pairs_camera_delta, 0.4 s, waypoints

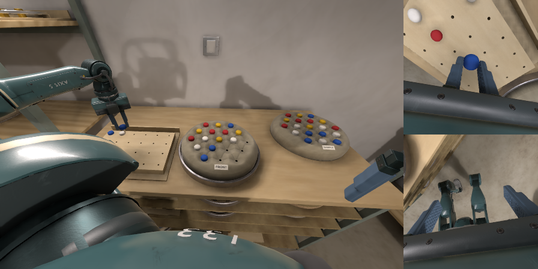R 288 115 185, 0 76 64, 80 38 -45, 110. L -329 -39 554, -1 77 64, 86 -32 40, 26. Base. Head 36 40. Camera 478, 0 -77 -64

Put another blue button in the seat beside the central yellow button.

R: position x=+0 y=+0 z=+0 | L: position x=+154 y=+15 z=-17 rotation rx=-0.2 ry=+0.2 rz=-0.2 grip=-26
